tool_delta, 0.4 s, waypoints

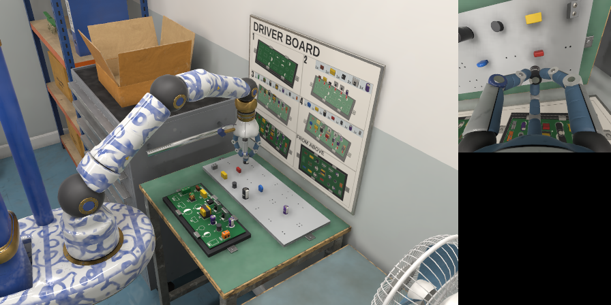R 55 805 1218, 2 100 2, 12 -2 99, 18, tips 0 -15 147, 16 9 147, -15 9 147. Base. Camera 879, 0 55 84, 100 1 0

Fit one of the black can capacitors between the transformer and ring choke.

R583361491501501500486t500504499i496498498m504496498 B500500500
